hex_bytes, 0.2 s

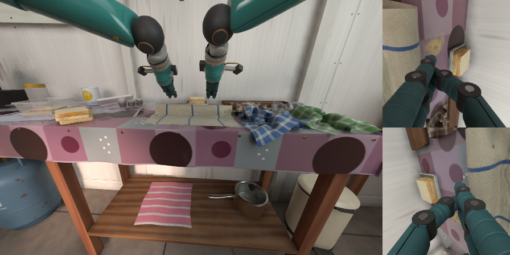R 82 32 524, 9 62 78, -17 78 -60, 0, tips 0 17 141, 12 19 157, -12 22 158. L -78 32 541, 9 54 84, 7 -84 54, 0, tips 0 -18 141, 12 -22 158, -12 -19 157. Base. Head 6 20. Camera 938, 0 35 94, 100 0 0

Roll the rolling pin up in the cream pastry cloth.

7E07829169557DB729FFF8007F880E8008008008008008007BE86B91C7308007F5FFF800800800800800800800800800800800800800800
